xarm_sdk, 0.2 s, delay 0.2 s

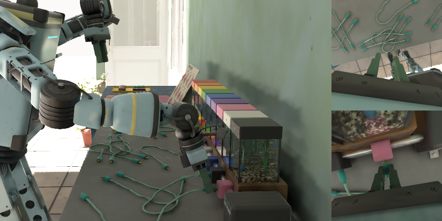R 603 -447 878, 35 -1 -94, 0 -100 1, 12. L 278 144 1174, 19 -9 -98, -45 -89 0, 30. Base. Camera 420 -1527 1294, 6 98 -19, 100 -6 1
right.set_servo_cartesian([602.9, -447.1, 877.6, 179.6, -20.6, 0.1])
right.set_gripper_position(93)
left.set_servo_cartesian([277.6, 144.2, 1173.6, -179.8, -12.4, -26.8])
left.set_gripper_position(232)
base.move(0.0, 0.0, 0.0)

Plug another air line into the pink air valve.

right.set_servo_cartesian([620.5, -447.0, 878.5, 179.5, -22.9, 0.1])
right.set_gripper_position(1)
left.set_servo_cartesian([278.2, 144.3, 1173.5, -179.8, -12.3, -26.8])
base.move(-0.3, 0.1, -0.1)
